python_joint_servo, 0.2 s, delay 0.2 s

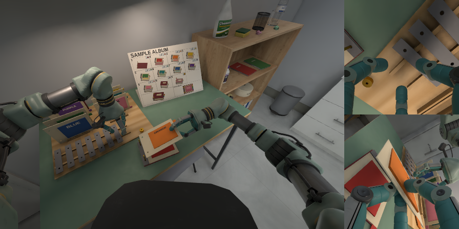R joints 53 25 -62 74 -72 91 125, 452 19 95, -44 88 -18, 74 46 49, 0, tips 0 -7 145, 9 6 146, -6 2 145. L joints 72 50 -72 105 -137 121 122, 465 264 69, -7 -4 -100, -34 94 -2, 45, tips 0 31 147, 26 -15 147, -26 -15 147. Torso joints 404. Base. Camera 107 6 559, 68 4 -73, 5 -100 0
right.servo_j([0.931, 0.444, -1.076, 1.292, -1.251, 1.593, 2.183])
right.gripper.move(0.000)
right.move_thumb(0.000, -0.007, 0.145)
right.move_index(0.009, 0.006, 0.146)
right.move_middle(-0.006, 0.002, 0.145)
left.servo_j([1.255, 0.868, -1.251, 1.839, -2.383, 2.103, 2.135])
left.gripper.move(0.045)
left.move_thumb(0.000, 0.031, 0.147)
left.move_index(0.026, -0.015, 0.147)
left.move_middle(-0.026, -0.015, 0.147)
torso.move(0.404)
base.move(0.000, 0.000, 0.000)

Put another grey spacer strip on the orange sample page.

right.servo_j([0.932, 0.443, -1.077, 1.287, -1.251, 1.595, 2.180])
right.gripper.move(0.018)
right.move_thumb(0.000, 0.011, 0.133)
right.move_index(-0.017, -0.009, 0.126)
right.move_middle(0.019, -0.011, 0.126)
left.servo_j([1.199, 0.894, -1.228, 1.893, -2.487, 2.076, 2.343])
left.move_index(0.026, -0.015, 0.146)
